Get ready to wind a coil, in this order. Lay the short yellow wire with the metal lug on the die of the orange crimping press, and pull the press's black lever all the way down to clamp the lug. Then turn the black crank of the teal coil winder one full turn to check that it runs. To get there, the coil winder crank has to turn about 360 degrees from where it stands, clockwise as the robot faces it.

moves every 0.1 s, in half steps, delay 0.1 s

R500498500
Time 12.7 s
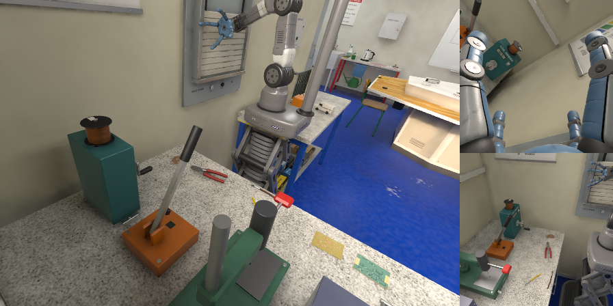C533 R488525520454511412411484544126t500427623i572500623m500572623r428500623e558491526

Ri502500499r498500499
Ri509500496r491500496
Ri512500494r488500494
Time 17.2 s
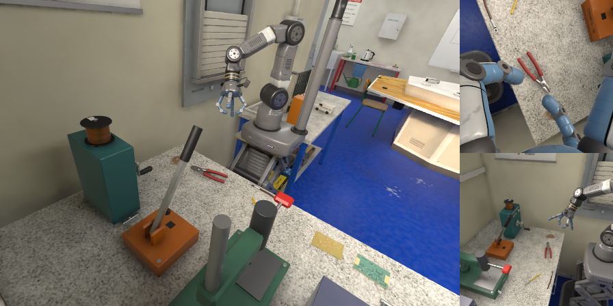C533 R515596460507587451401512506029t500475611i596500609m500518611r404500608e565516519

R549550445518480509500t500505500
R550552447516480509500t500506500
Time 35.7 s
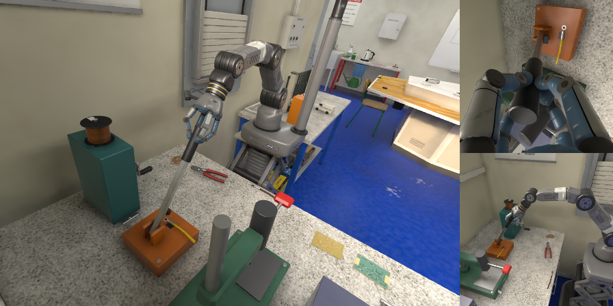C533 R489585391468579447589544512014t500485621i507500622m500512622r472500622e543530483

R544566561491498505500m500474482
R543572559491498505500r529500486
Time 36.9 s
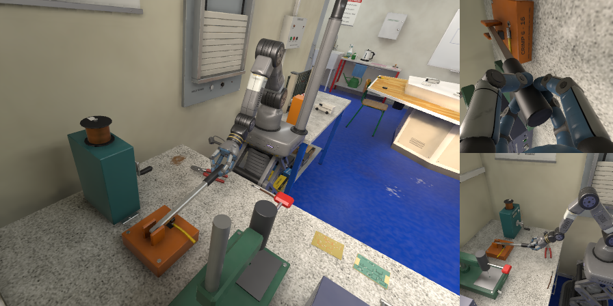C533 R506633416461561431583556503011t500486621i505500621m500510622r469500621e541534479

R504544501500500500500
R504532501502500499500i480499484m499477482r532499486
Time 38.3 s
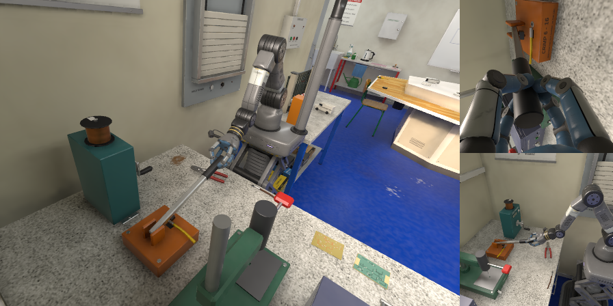C533 R503615411458552426580560497006t500487620i502500619m500507620r468500622e546527487

R475398458491500505500t499509495i484500488m500483488r527499488
R471400451491500505500t500503498i495500497m500494497r510500497
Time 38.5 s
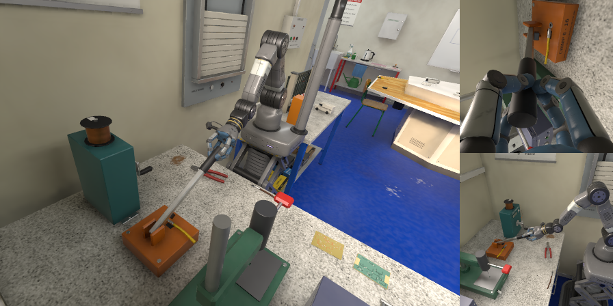C533 R500607408457550425579561495006t500487620i502500618m500507619r468500622e547526489

R468404448491500505500t500499500i502500501m500501500r499500500
R464414444492500507500t500497500i504500501m500503500r498500499
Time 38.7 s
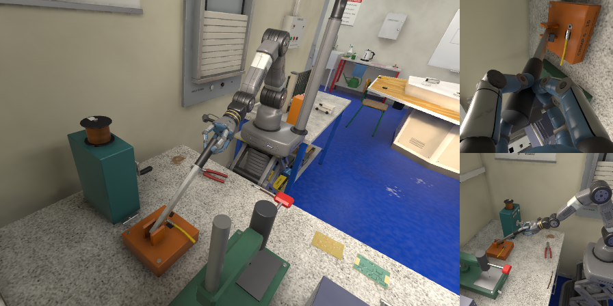C533 R495596401456547424578562493010t500486621i503500619m500509620r466500623e548524491

R464426444492500507500t500496500i505500501m500504500r496500500
R469446453493500504500t500486501i523500503m500518502r488500500
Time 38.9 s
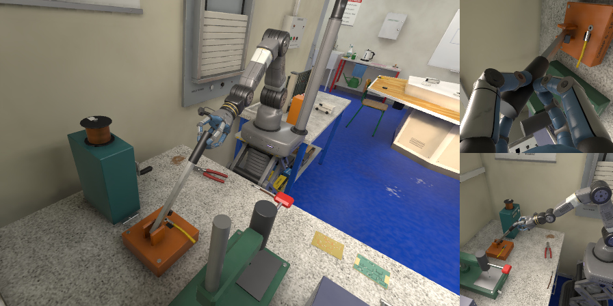C533 R492588395455544423577564491014t500484621i505500619m500511620r465500622e547525489

R475460470t500486502i524500503m500519502r490500500
R497468505496502501500i520500502m500516502r497500500
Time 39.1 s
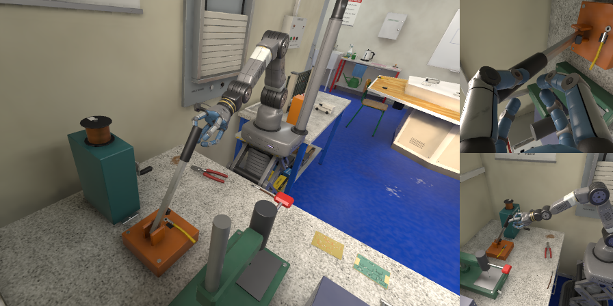C533 R489584391454543422576564490035t500473622i520500622m500522622r457500623e546526488

R520474540499502503500t500499501i508500501m500506501r507500500
R514500565504500505500t500501501i503500501r511500501
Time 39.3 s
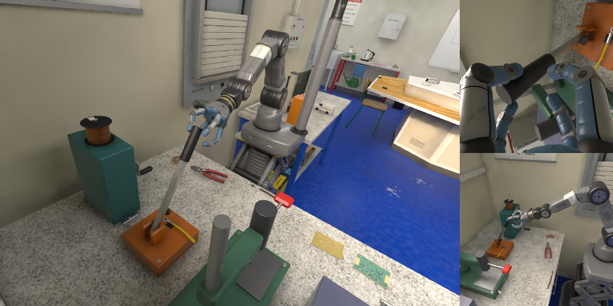C533 R490582393453542422576564489044t500470622i527500622m500528623r457500623e547525489

R489532573511502509500r512500500
R464560569515502514500r509500500
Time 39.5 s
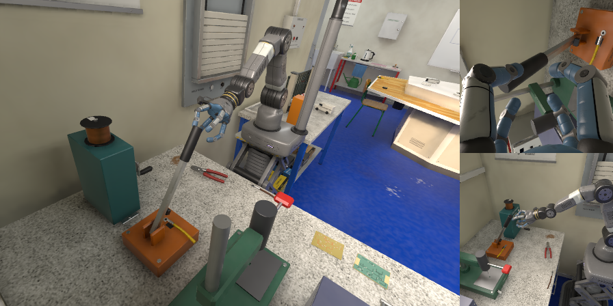C533 R490584402452543424574567491043t500472623i528500623m500529623r466500623e549522495

R454574564517500520500
R449578562517498520500
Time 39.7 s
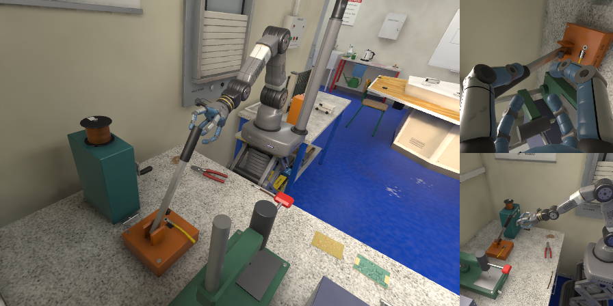C533 R487590407449544426570571494043t500472623i529500623m500528623r469500623e548523495

R449578562515498518500t500501500i499500500r501500500
R448578560514500516500m500499500r502500500
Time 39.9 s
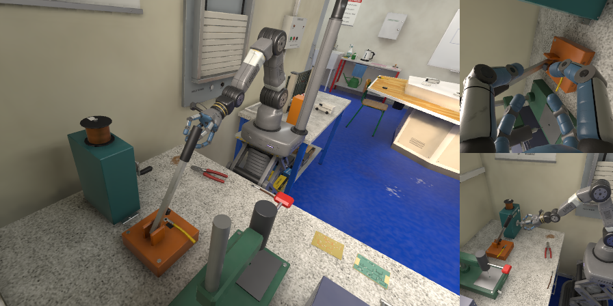C533 R480601415447545428564577501043t500472623i529500623m500528623r471500623e542525493

R446578558514500516500
R443578555512498517500r501500500
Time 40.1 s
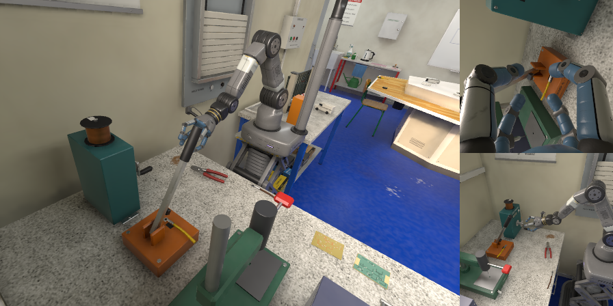C533 R474610421444545431559581505042t500473623i528500623m500528623r472500623e536529491

R442578553510498516500
R441578551507498515500
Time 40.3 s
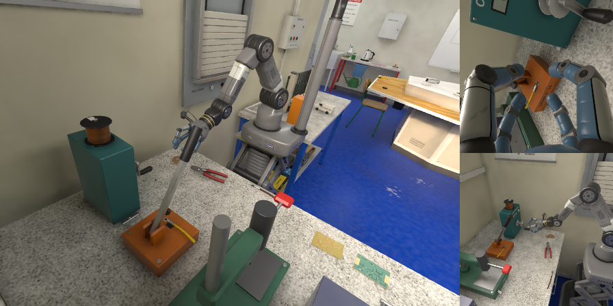C533 R469616425443545431555583508041t500473623i528500623m500528623r472500623e532531490

R441580551506498517500
R439580550504498518500
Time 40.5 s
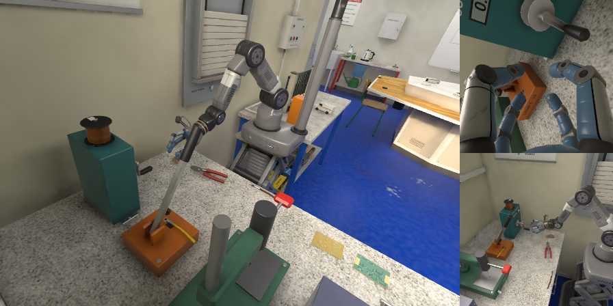C533 R461627432440542432549587511041t500473623i528500623m500527623r472500623e521541489

R440576548502500518500
R447568543499500517500
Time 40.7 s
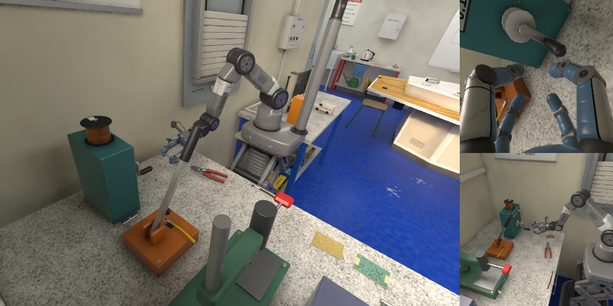C533 R455636437438539432543590512041t500473623i528500623m500527623r472500623e513549490

R459556535498500513500
R476532523499500509500
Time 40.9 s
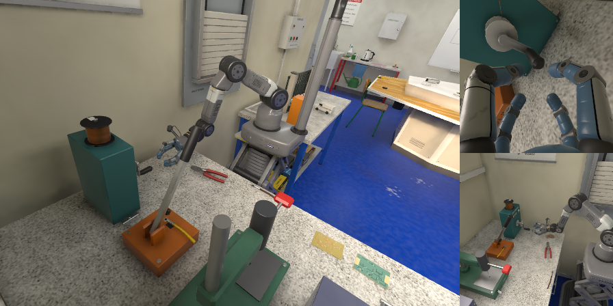C533 R450642441436535432538592512041t500473623i528500623m500527623r472500623e508557491

hold
R501498502
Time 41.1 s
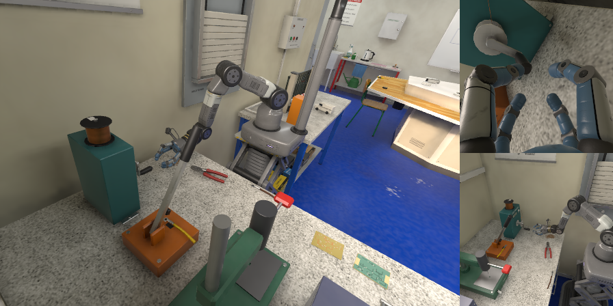C533 R449643442436534431536592511041t500473623i528500623m500527623r472500623e507559492

hold
hold
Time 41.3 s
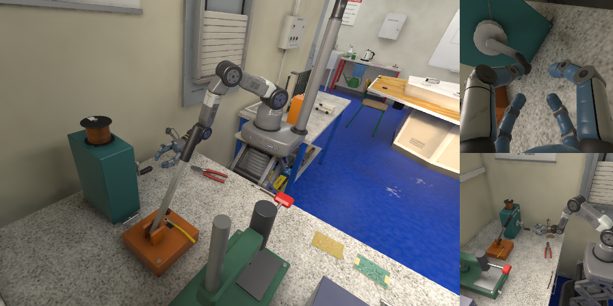C533 R449643442435534432536592511041t500473623i528500623m500527623r472500623e507559492

hold
R486500477503500503500t500503499i496500499m500497499r503500499
R470504455506498506500t500508498i489500497m500490497r510500497
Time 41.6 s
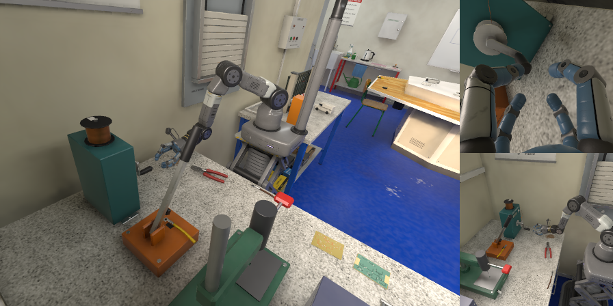C533 R449643442435534432537592511041t500473623i528500623m500527623r472500623e507559492

R465506446506496506500t500502499i497500499m500497499r503500499
R469504451t500507498i490500497m500490497r510500497
